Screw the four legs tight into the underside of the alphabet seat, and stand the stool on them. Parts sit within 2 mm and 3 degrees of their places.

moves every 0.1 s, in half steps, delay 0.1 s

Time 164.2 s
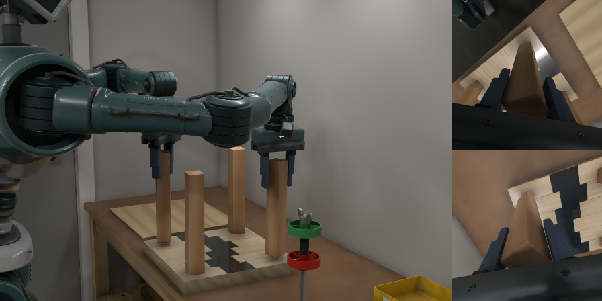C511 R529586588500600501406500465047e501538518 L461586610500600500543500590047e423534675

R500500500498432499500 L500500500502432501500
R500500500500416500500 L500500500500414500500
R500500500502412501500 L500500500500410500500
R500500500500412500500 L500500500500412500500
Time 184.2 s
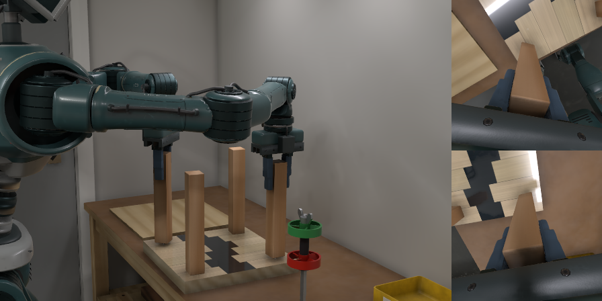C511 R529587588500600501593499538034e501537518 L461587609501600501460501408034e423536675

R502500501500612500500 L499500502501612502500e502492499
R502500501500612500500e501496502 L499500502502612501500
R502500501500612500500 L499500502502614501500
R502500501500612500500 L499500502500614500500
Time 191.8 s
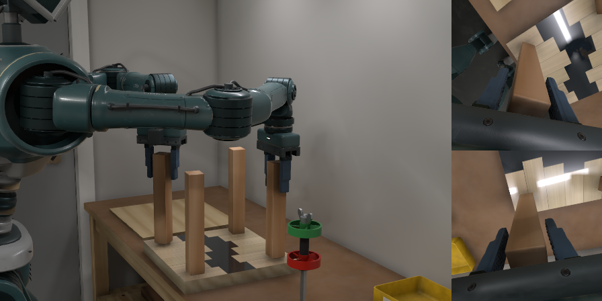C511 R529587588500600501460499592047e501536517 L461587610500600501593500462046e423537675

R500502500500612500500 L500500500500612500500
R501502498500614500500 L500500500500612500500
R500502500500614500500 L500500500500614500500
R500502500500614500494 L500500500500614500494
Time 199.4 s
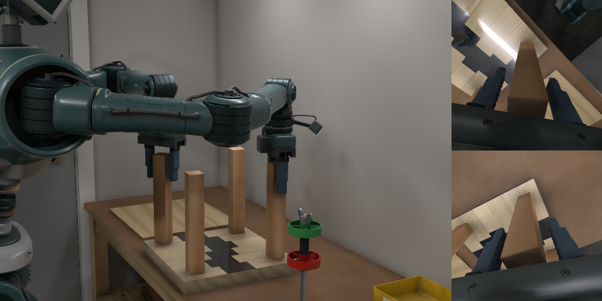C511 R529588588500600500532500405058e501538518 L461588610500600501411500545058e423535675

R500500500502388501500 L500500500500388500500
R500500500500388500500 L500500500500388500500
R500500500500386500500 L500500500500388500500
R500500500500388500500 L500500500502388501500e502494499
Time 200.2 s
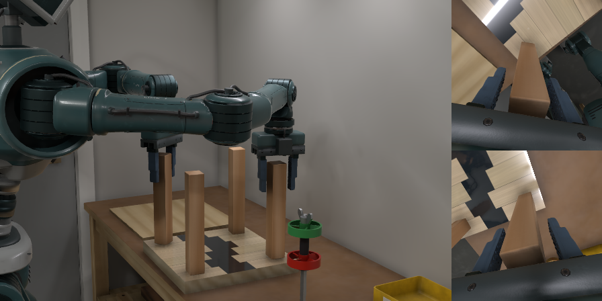C511 R529588588500600501592500538058e501537517 L461588610500600501461501408058e423535675

R500500500500386500500 L500500500500386500500
R500500500502386501500 L500502500500388500500
R500500500502388501500 L500500500500388500500
R500500500500388500500 L500500500500388500500
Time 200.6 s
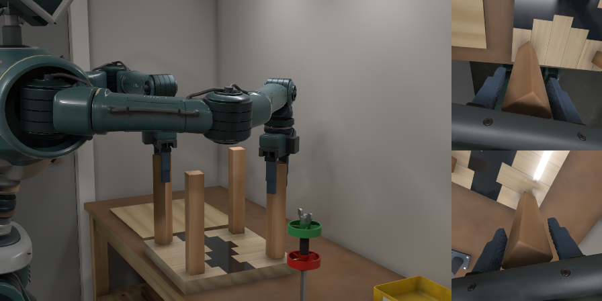C511 R529587588500600501544499590058e501537517 L461588610500600501531501405058e423535675

R500500500500388500500 L500500500500388500500
R500500500500402500472 L500500500500402500472
R500502500500478500500 L500500500500478500500e500494500
R500502500500560500500 L500500500500560500500
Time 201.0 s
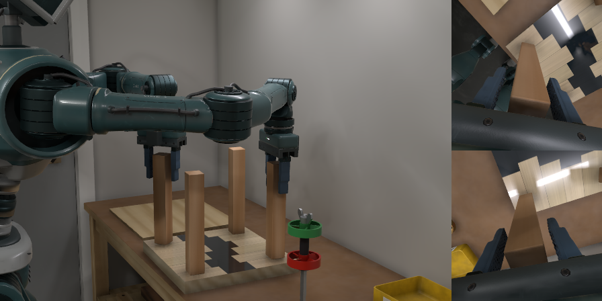C511 R529587588500600501466499594057e501537518 L461588610500600500590500456058e423536675

R500500500500604500500 L500500500500604500500
R501500498498614499500 L500500500500612500500
R501500498500614500500 L500500500502614501500
R501500498500612500494 L500500500500614500500
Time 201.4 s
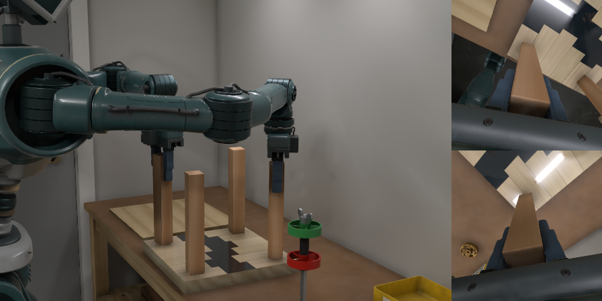C511 R529588588500600501516499599034e501537518 L461588610500600500557500418034e423535675

R500500500500612500500 L499500502500612500494
R500500500500612500500 L499500502500612500500
R500500500500612500500 L499500502500612500500
R500500500498614499500 L499500502500612500500
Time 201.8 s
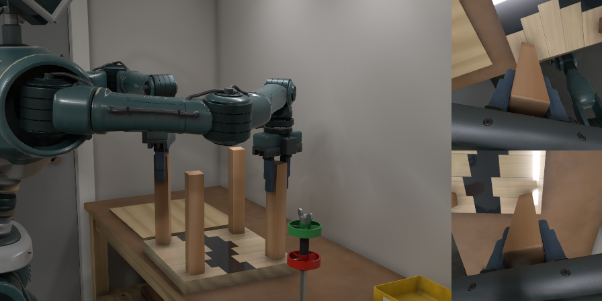C511 R529588588500600502583499556034e501538517 L461588609500600501479501402034e423535675

R502500501498614499500e499496498 L499502502502612501500
R502500499498612499500 L499502502502614501500e503492497
R502500501498612499500 L499502502500614500500
R502500501498612499500 L499502502500612500500
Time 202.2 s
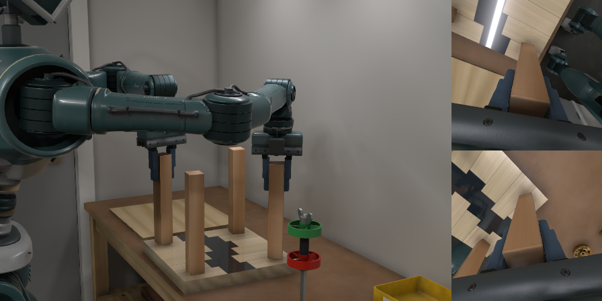C511 R529588588500600501597500478034e501537517 L461588609500600501414501448034e423535675

R502500501498614499500 L499502502502612501500
R502500499500614500500 L499502502500612500500
R502500499500612500500 L501502502500612500500
R502500499499612502500 L501502502502612501500
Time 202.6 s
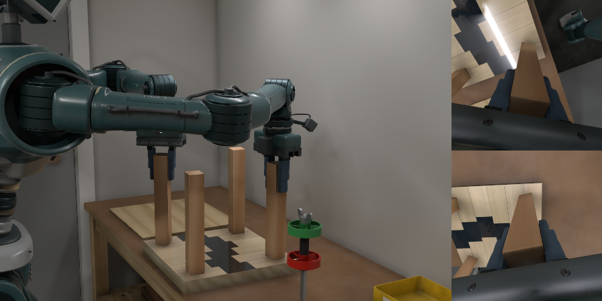C511 R529588588501600501550501413034e501538517 L461588609501600501404500527034e423535675

R502500499499614502500 L501502502500612500500
R502500499499614502500 L501502502500614500500
R502500499499612502500 L501502502502614501500
R502500499499612502500 L501502502502612501500
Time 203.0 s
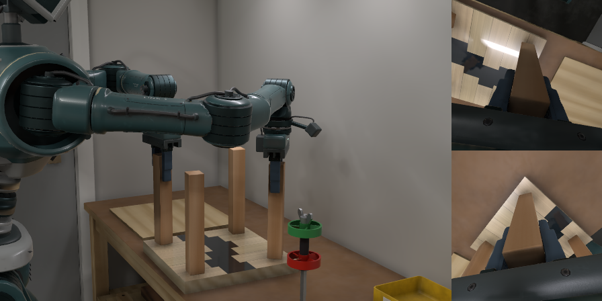C511 R529588588501600501471501404034e501539518 L461588609501600501454500589034e423535675

R502500499499612502500 L501502502500612500500
R502500499499598502524 L502502501500598500524
R502500499499522502500 L502502501502520501500
R501500498499438502500 L502500501502438501500
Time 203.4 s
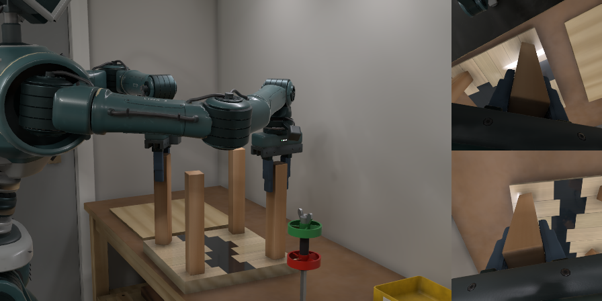C511 R529588588500600501412501452037e501540518 L461588610501600500530499595034e423535675

R498500499500394500500 L500500500500394500500e499494502
R498500501502386501500 L498500499500386500500
R500500500502386501500 L500500500500386500500
R502498501500386500500 L500498500501386498500
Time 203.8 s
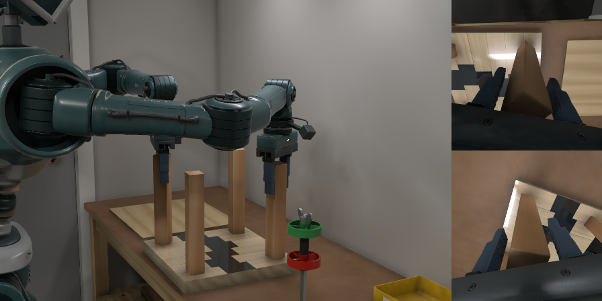C511 R529588588500600500446501416058e501540518 L461588610500600501480499598058e423534675

R500500500500384500500 L500500500501384498500
R499500502500384500500 L500500500500384500500
R500502500500386500500 L500500500500386500500
R500502500502386501500 L500500500500386500500
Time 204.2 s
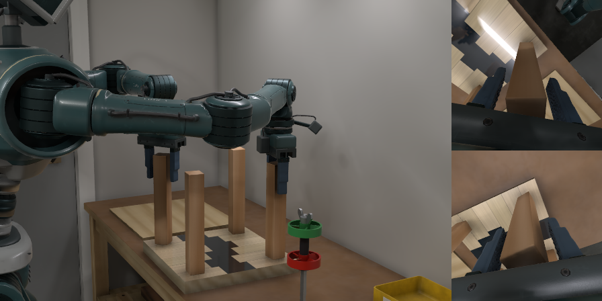C511 R529588588500600501536500407058e501539518 L461588610500600501409500542058e423534675

R500500500502386501500 L500500500501386498500
R500498500500384500500 L500500500501384498500
R500500500500384500500 L500500500500386500500
R500500500500386500500 L500500500500386500500e500498500
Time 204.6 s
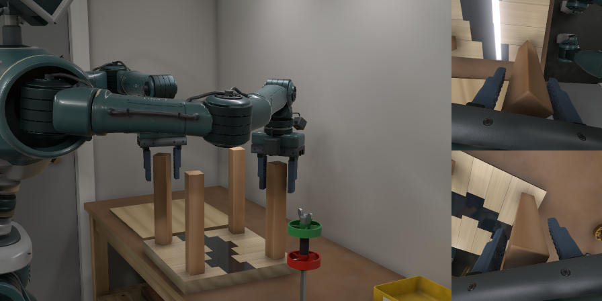C511 R529588588500600501593500464058e501538518 L461588610500600501408501461058e423535675

R500500500502386501500 L500500500500386500500
R500500500502400501472 L500500500500400500472
R500502500500478500500 L500502500500476500500
R500500500500562500500 L500500500500562500500
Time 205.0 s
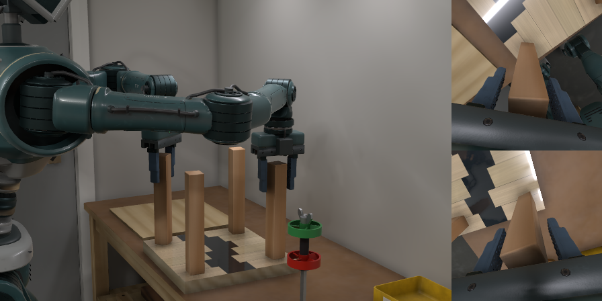C511 R529588588500600501591499541052e501537517 L461588610500600501463501407055e423535675

R500500500500606500500 L498500499500606500500
R500500500500614500500 L500500500500614500500
R502500501498616499500 L501500502500616500500
R502500499498616499500 L500500500500616500500
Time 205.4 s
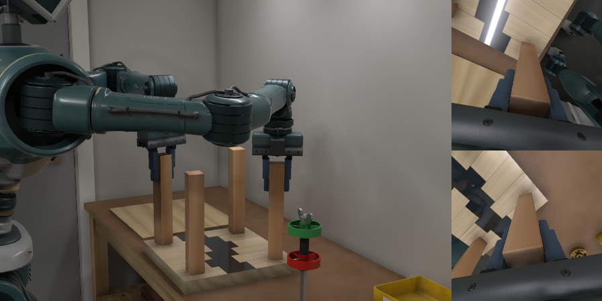C511 R529588588500600501599500483034e501538517 L461588610500600501417501444034e423535675

R502500499500616500494 L500500500500614500494
R502500499500614500500 L500500500500614500500e499490502
R502500499500614500500e501498502 L500500500499616502500
R502500499500616500500 L500500500499616502500
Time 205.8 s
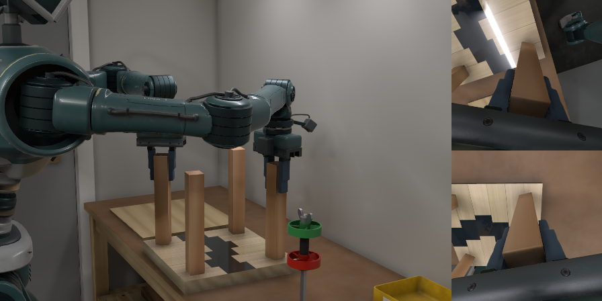C511 R529588588500600501553501415034e501539518 L461588610501600501403500524034e423535675

R502500499500616500500 L499500502499614502500
R502500499500616500500 L499500502499614502500
R502500499499616502500 L500500500499614502500
R502500499499614502500 L500500500499614502500
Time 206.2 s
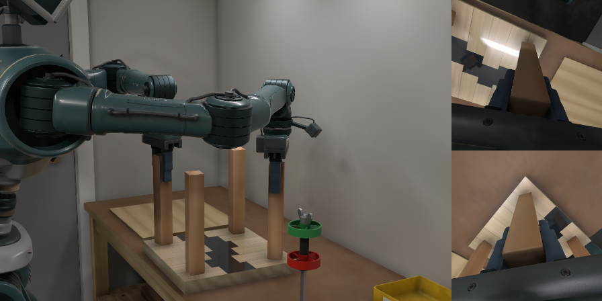C511 R529588588500600501473501404034e501539518 L461588610501600501452500588034e423534675

R502500499500614500500 L499500502499616502500
R502500499499608502500 L499500502501608502500
R502500499499570502500 L499500502502568501500
L499500502502526501500
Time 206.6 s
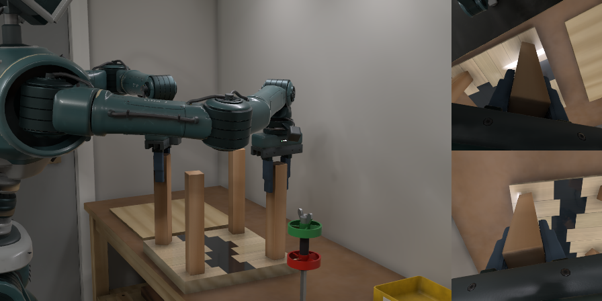C511 R529588588500600501412501453034e501540518 L461588609501600500532499595034e423534675

R501500496500504500500
hold
hold
R500500500500500500500
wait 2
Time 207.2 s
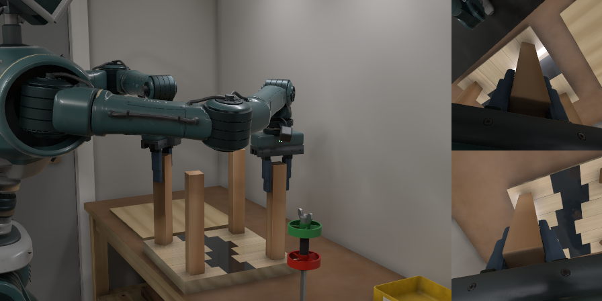C511 R529588588500600501406501465034e501540518 L461588609501600500543499590034e423534675

hold
R501500498499454502524 L499500502502454501524
R503500497499408502500 L499500502502408501500
R503500497500388500500 L500500500500388500500
R500500500502388501500 L501500498500388500500
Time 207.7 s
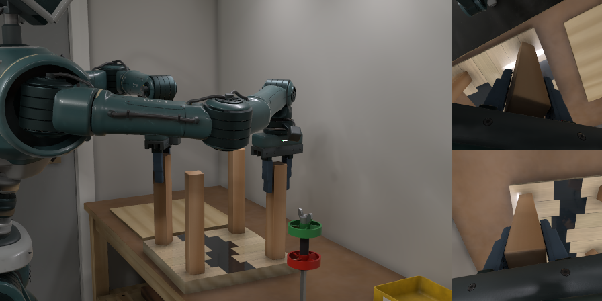C511 R529588588500600500422500437043e501540518 L461588610500600501512499599045e423535675

R498500499500388500500 L501500498500388500500
R500500500500386500500 L500500500500386500500
R500500500500386500500 L500500500500386500500
R499500502500388500500 L500500500500388500500e500498500
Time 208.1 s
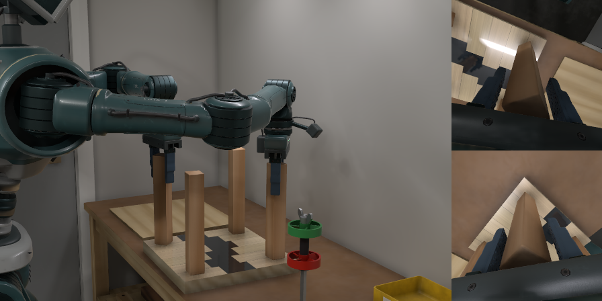C511 R529588588500600501493501400058e501539518 L461588610500600501436499577058e423536675

R499500502502388501500 L500500500500388500500
R500500500502388501500 L500500500500388500500
R501500498500388500500 L500500500500388500500
R500498500500388500500 L500500500500388500500
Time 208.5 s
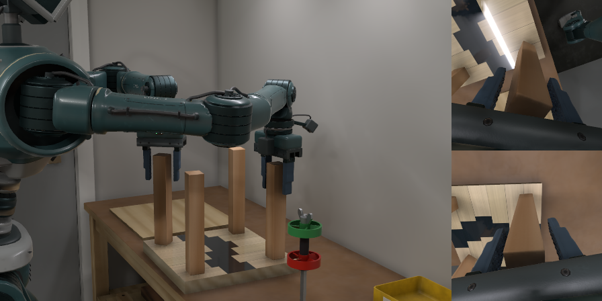C511 R529588588500600501568501426058e501538518 L461588610500600501400500506058e423536675

R499500502500388500500 L500500500500388500500
R500500500500388500500 L500500500502388501500e502496499
R500500500500386500500 L500500500502386501500
R500500500502386501500 L500500500501386498500
